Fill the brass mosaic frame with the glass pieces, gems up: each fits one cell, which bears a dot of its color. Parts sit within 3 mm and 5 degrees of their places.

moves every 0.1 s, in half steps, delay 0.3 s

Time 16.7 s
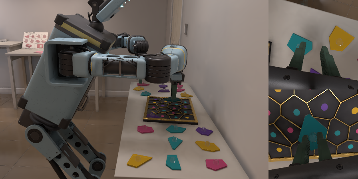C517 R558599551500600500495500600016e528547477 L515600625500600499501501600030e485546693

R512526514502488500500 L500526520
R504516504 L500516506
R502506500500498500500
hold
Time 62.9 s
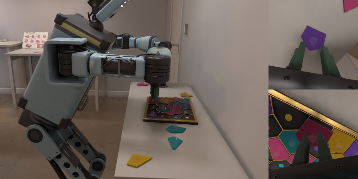C517 R533604551500600500444500583017e527547474 L554604659500600500472500596031e485547693

hold
R500510502 L500514498
R502518504 L500528498500502500500
R502520504 L500532498
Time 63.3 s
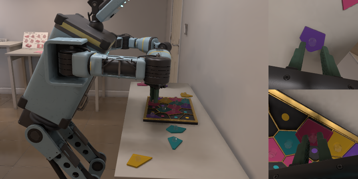C517 R533606551500600500441500581017e527548475 L554606659500600500476500597031e485547693

R500514502502500498500 L500528500
R498512500 L500522500
R500510498 L500514500
L500508500
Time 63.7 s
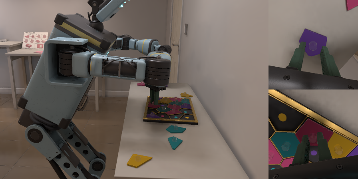C517 R533610552500600500441500581017e527550476 L554611659500600500476500597031e485549693

R500502500
L500500500
hold
R500502500498500500514 L500500500500500500469
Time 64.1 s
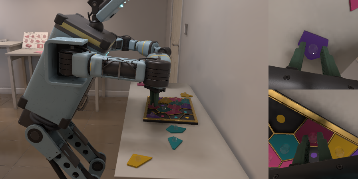C517 R533611552501600500441500581017e527551475 L554614659500600500476500597031e485550693

R500500500
hold
hold
R500498500
R500494500 L500492500
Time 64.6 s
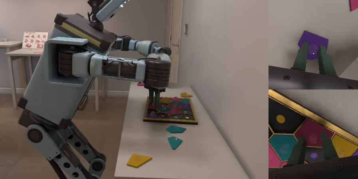C517 R533611552501600500442501581031e527551476 L554614659500600500476500597017e485550693

R500488498 L500480496
R502474490500504500500 L498458482500498500500
R506462480500508500500 L497444464500496500500e510478496
R513458464500512500500e493472464 L495442432500496500500
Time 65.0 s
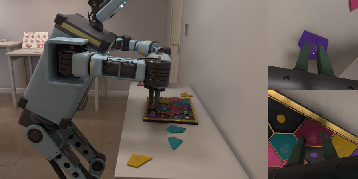C517 R533611552501600500441501581031e527550476 L554613659500600500476500597016e485550693

R517460446500516500500 L491452404500494500500
R521472434500518500500 L490470386500492500500
R523488428500520502500 L488492382500492502500
R523494428500520502500 L488500380500492502500
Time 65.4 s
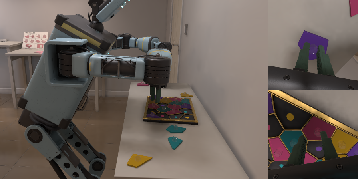C517 R534604548501600500446501584031e526547471 L553603651500600500474500597016e488546692

R523498426500520500500 L488500380500492500500
R523500426500520500500 L488500380500492500500e567496439
R523500426500520500500 L488500380498492500500e565494433
R523500426500520500500 L488500380498492500500e563496427
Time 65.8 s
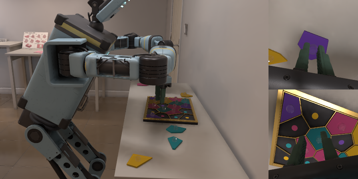C517 R539599533500600500458500591031e522544458 L551600626500600501469499595016e500545684

R523500426498520500500 L488502382500492500500e561498419
R523500426498520500500 L488500382500492498500
R525500426500520500500 L490500380500492498500
R523506426500522500500 L488502380498492500500
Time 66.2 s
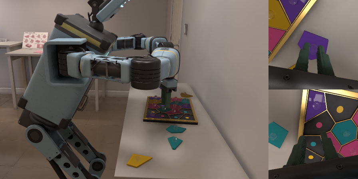C517 R544599517500600500473500596031e515545446 L548600600500600500463500593016e514545669

R523510430500520500500 L490502384498492500500
R519518444500518500500e476502476 L491514404500492500500
R513524460500518500500 L493526430500494500500
R506524480500514500500 L495530460498496500500
